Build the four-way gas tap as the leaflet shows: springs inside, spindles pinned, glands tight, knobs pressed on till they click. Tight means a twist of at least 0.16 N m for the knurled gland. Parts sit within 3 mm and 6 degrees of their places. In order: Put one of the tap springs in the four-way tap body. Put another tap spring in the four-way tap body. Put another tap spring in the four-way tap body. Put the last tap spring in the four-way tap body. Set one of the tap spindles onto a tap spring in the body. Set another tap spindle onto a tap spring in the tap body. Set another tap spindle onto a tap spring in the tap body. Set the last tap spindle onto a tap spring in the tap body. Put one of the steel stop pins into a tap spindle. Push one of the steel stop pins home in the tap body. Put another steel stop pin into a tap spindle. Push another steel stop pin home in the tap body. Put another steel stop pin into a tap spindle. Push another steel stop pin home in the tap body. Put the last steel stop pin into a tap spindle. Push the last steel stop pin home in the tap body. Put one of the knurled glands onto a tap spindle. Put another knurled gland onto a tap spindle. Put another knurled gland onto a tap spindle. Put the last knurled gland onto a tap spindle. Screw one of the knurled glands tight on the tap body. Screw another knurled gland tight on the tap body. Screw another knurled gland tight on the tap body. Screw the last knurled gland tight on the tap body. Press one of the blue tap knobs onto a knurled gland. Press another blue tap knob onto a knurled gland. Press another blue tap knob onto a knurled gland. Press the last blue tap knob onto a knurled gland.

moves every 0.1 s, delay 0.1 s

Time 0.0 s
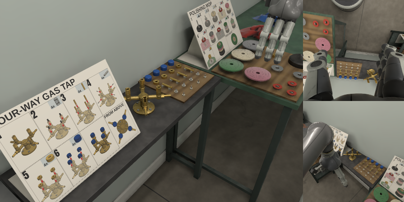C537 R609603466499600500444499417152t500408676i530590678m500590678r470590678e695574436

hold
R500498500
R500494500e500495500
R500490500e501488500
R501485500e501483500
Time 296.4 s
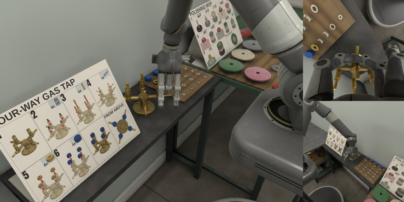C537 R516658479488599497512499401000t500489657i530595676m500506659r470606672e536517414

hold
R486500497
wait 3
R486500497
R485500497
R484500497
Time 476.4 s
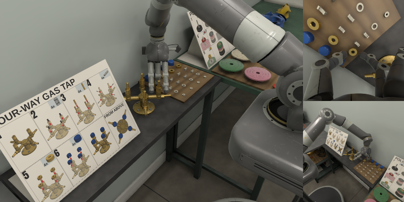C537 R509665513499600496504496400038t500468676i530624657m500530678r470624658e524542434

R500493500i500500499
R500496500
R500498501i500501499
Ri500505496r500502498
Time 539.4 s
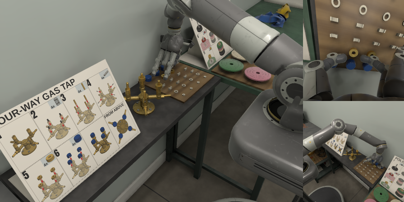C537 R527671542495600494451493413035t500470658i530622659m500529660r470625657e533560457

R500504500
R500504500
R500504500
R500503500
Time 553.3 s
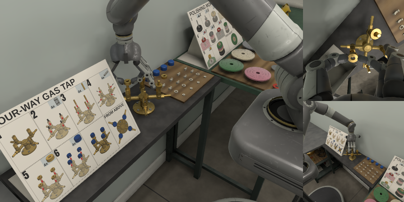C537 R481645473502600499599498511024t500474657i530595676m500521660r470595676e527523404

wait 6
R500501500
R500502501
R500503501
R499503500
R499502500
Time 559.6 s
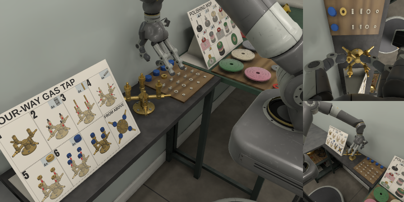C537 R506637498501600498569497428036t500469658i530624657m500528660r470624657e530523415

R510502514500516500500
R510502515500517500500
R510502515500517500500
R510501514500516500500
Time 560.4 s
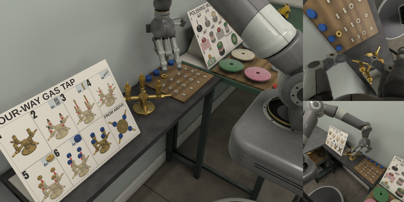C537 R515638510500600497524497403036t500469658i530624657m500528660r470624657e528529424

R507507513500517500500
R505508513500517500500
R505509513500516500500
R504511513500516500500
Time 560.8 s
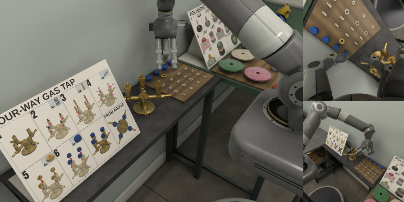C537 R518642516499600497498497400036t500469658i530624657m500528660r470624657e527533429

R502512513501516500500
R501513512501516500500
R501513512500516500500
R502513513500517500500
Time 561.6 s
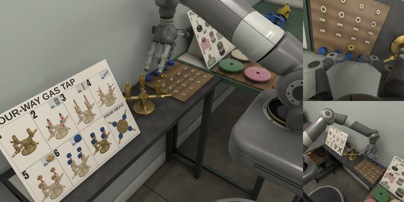C537 R519654528498600498450497414036t500469658i530624657m500528660r470624657e525546440

R499528504
R498528501501501500500
R499523500
R499516500
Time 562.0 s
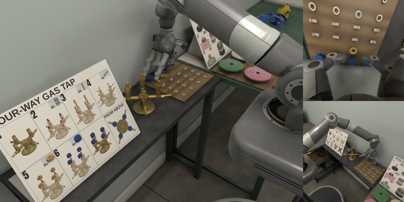C537 R518666529498600498444497417036t500469658i530624657m500528660r470624657e523553443

R499508499
hold
hold
hold
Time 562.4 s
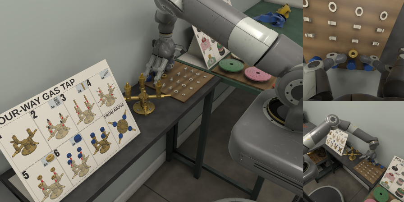C537 R518669529498600498445497417036t500469658i530624657m500528660r470624657e523554443

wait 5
R500501500
R500503500
R500505501
R500506501
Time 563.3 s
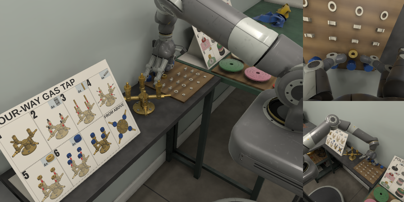C537 R518671529498600498445497417036t500469658i530624657m500528660r470624657e523555443

R500506500
R500505500
R500505500
R500504500
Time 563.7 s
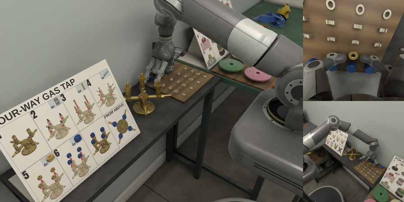C537 R518673529498600498445497417036t500469658i530624657m500528660r470624657e523557444

R500503500
R500503500
R500503500
R500502500
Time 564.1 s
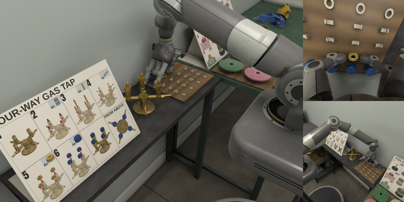C537 R518675529498600498444497417036t500469658i530624657m500528660r470624657e522558444

R500501500
R500502500
hold
R500501500
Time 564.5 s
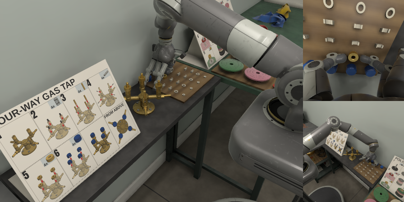C537 R518675529498600498445497417036t500469658i530624657m500528660r470624657e522558444

R501501499
R501502499
R500502500
R500503500
R500500500
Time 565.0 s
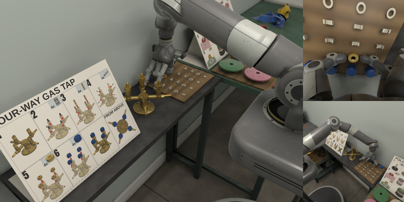C537 R518676529498600499444498417035t500469657i530624657m500528660r470624657e522558444

Rt500500501
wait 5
R500501500t500504500m500496500
Rt500505500m500495500
hold
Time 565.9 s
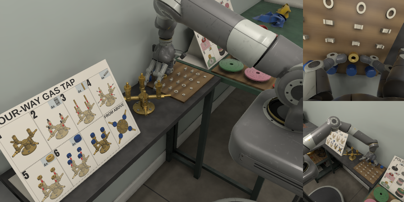C537 R518676529498600498444498417031t500471658i530624657m500526660r470624657e522558444

Rt500504500m500495500
Rm500495500
Rt500498500m500499500
R499502499t500500499i500499501m500498498r500499501
Rt500502498i500493506m500495497r500496504
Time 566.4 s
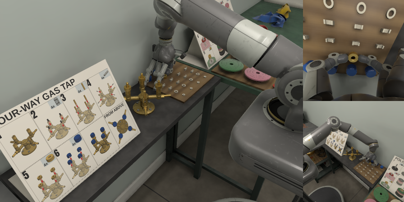C537 R518676529498600499445498417026t500473657i530624657m500523660r470624657e522558444

R500501500t500504499m500493497r500493506
Ri500492506m500494498r500492506
Rt500505499i500492506m500493498r500492506
Ri500492506r500492506
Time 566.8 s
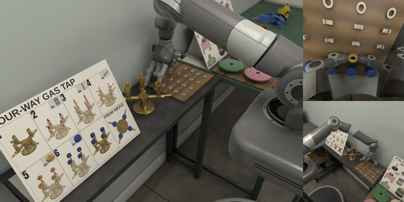C537 R518676529498600498445498417024t500473657i530616664m500521659r470616663e522558444

Ri500492505r500492505
Ri500492505r500492505
Ri500492505r500492505
Ri500492505r500492505
R500499500i500492505r500492505
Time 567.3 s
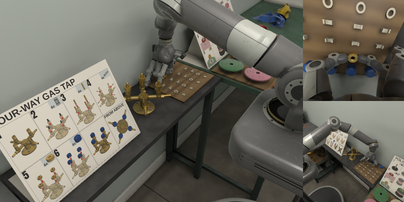C537 R518676529498600498445497417024t500474657i530610668m500521660r470607670e522558444

R501497501i500492505r500492505
R501494501i500492505r500491504
R501491501i500492505
R501487501500499500500
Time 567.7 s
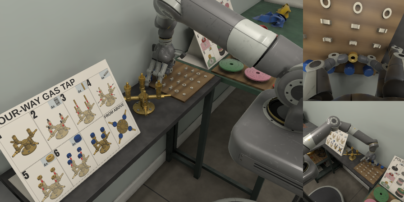C537 R518674529498600498445497417024t500474657i530603673m500521660r470599674e522557444

R501482501
R502475501500498500500
R502468500500497500500
R502464500500497500500
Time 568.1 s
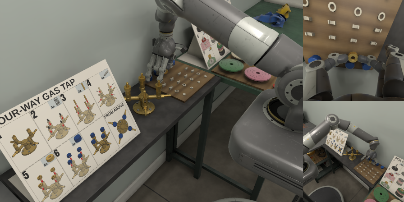C537 R519665529497600498447497415024t500474657i530599675m500521660r470595675e524550442

R502464500500497500500
R501466498500497500500
R500468495499496499500
R498472489499494499500
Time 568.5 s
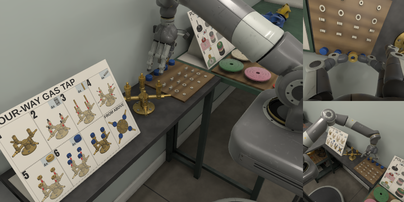C537 R519649528497600498451497413024t500474657i530599675m500521660r470595675e527541438

R495475483500493500500
R494479476500491500500
R493481472500490500500
R493483471500491499500
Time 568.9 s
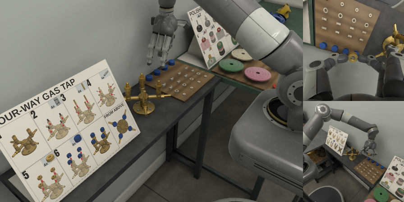C537 R517638520498600498462498407024t500474657i530599675m500521660r470595675e527532428

R492486470500491499500
R491490469499492500500
R490494469499493500500
R489498468500493499500
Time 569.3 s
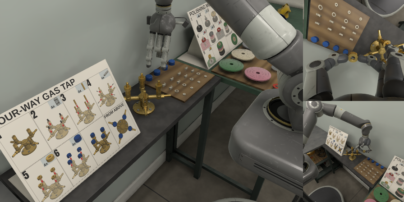C537 R513633506498600498475498403024t500474657i530599675m500521660r470595675e528525416

R488500467500493499500
R488500467499494500500
R489501467499494500500
R489501467499494500500
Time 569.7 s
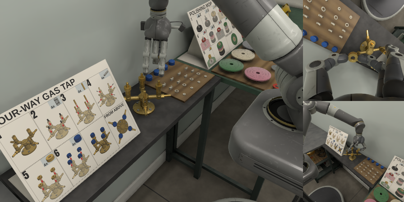C537 R508633491498600498485498401024t500474657i530599675m500521660r470595675e529520404

R488501466500494500500
R489501467500493500500
R489501467499493500500
R488501468499494500500
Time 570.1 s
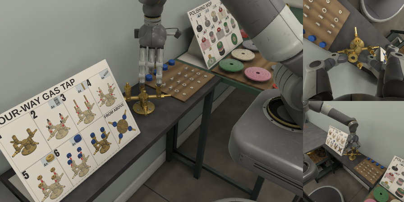C537 R503633476498600498495498400024t500474657i530599675m500521660r470595675e532516394

R488501469500494499500
R490500472500495499500
R492500476499496500500
R494500482499496500500
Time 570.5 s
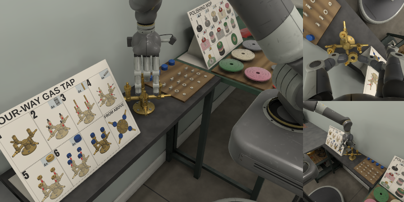C537 R498634463499600498504498400024t500474657i530599675m500521660r470595675e534514386

R496500488499497500500
R498500494
R499500498
hold
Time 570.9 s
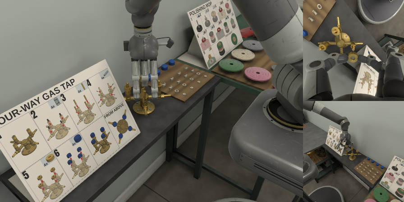C537 R497634458499600497507497400024t500474657i530599675m500521660r470595675e535513385

hold
hold
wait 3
R500500500501500500500
hold
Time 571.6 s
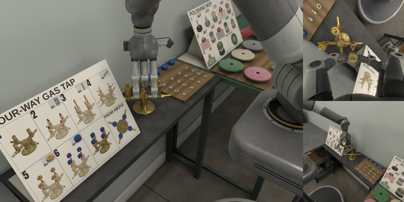C537 R496634458499600498507498400024t500474657i530599675m500521660r470595675e535513385

R500502500
R500506500
R500510500
R501513500
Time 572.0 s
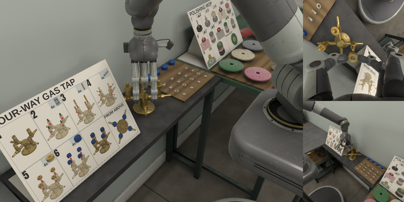C537 R496636458499600498507498400024t500474657i530599675m500521660r470595675e534515385

R501515500
R501514500
R501512500
R501510500
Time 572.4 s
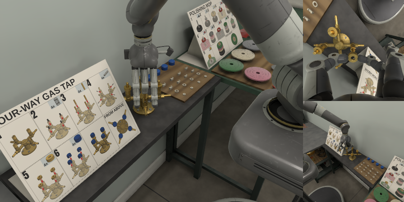C537 R497643458499600498507498400024t500474657i530599675m500521660r470595675e531517386

R501508499
R500506500
R500503500501500501500
hold
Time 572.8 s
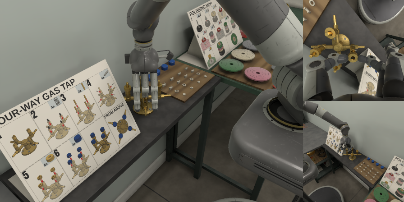C537 R497646458499600498507498400024t500474657i530599675m500521660r470595675e530518386

R500499500500500500500
hold
hold
hold
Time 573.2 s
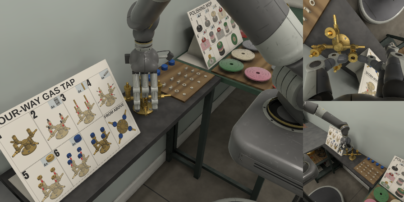C537 R497645458499600498507498400024t500474657i530599675m500521660r470595675e530518386

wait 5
R500501500
R500502499
R500503499
R500503500
R501502500
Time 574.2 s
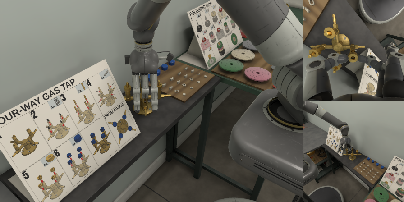C537 R497646458499600498507498400024t500474657i530599675m500521660r470595675e529519386

R500502500
R500503500
R500505500
R500505500
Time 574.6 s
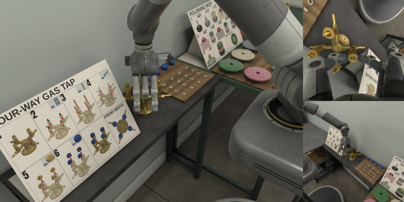C537 R497648458499600498507498400024t500474657i530599675m500521660r470595675e528519387

R500505500
R500505500
R501504500
R501503500
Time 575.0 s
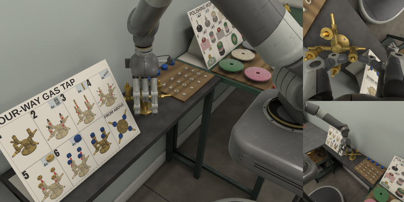C537 R497650458499600498507498400024t500474657i530599675m500521660r470595675e527520387

R500503500
hold
R499502500
R500502500
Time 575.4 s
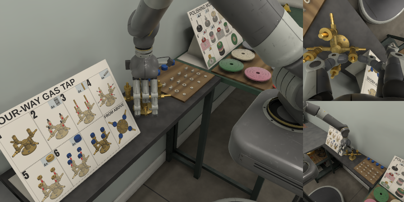C537 R497651458499600498507498400024t500474657i530599675m500521660r470595675e527521387

R500502500
R501502500
R501502501
R500502500
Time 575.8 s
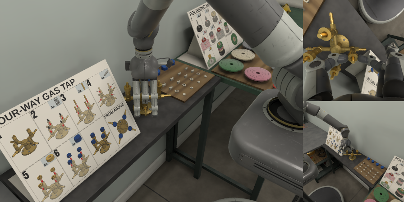C537 R497652458499600498507499400024t500474657i530599675m500521660r470595675e526521388

R500499500
hold
hold
hold
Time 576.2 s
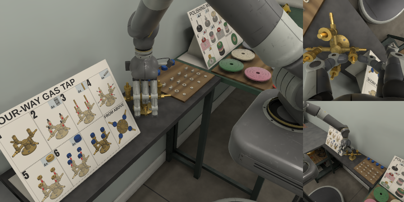C537 R497652458499600498507498400025t500473658i530599675m500522660r470594676e526521388

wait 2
Rt500504499m500495498r500499501
Rt500501500m500498500r500499500
Rt500499500m500501500r500500499
Rt500498500m500502500r500501500
Rt500496499m500503499r500501500
Rt500495500i500502499m500505500r500502499
Rt500496500i500513492m500505500r500514492
Rt500499500i500515491r500520488
Ri500514491r500519489
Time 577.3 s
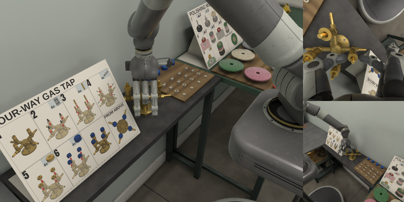C537 R497652458499600498507498400035t500468658i530605672m500527660r470602672e526521388

Ri500512491m500501500r500512492
Ri500510491r500508494
Ri500510491r500508494
R500499500i500509492m500501500
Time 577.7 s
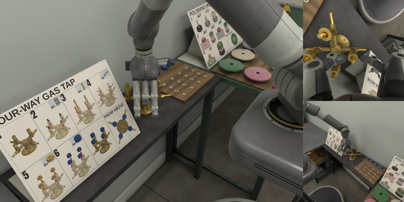C537 R497652458499600498507498400036t500469657i530617664m500528660r470619661e526521388

R500493500i500507494r500504497
R500487500t500499500m500502500
R500480499500499500500i500505496
R500476499500498500500i500504496
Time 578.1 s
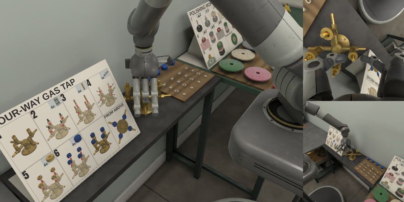C537 R497648458499600498507499400037t500469657i530622660m500529660r470624657e529519386

R500478500500494500500i500502498
R500483501500490500500
R500487502501490500500
R500490501501491500500
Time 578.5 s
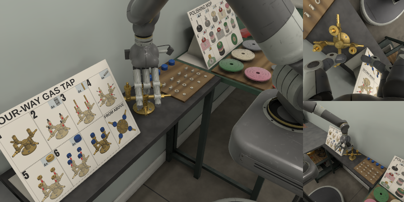C537 R497639458499600499518499402038t500468657i530624657m500530660r470624657e534514385

R500493500500493499500
R500495501500495499500
R501498501500497500500
hold
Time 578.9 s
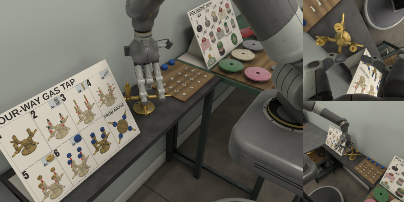C537 R497636459499600499528500404038t500468657i530624657m500530660r470624657e535513385

hold
hold
Rt500496504i500498501m500503503r500498501
R500500500t500487513i500490508m500517513r500490508
Rt500461521i500478515m500539519r500478515
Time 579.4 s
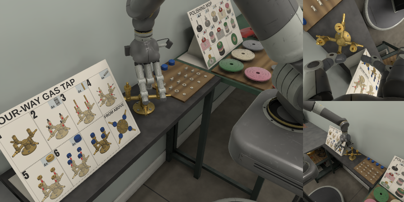C537 R497636459499600499528499404042t500467659i530623658m500532662r470623658e535513385

Rt500450516i500471518m500550515r500471518
Rt500457508i500475514m500542505r500475514
hold
Rt500485497m500510498
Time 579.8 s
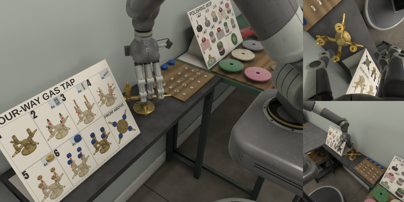C537 R497636459499600499528499404143t500418679i530595676m500584679r470594676e535513385

hold
Rt500496498i500498500m500500499r500498500
Rt500507499i500490500m500490500r500490500
R500502500t500511500i500488500m500488500r500488500
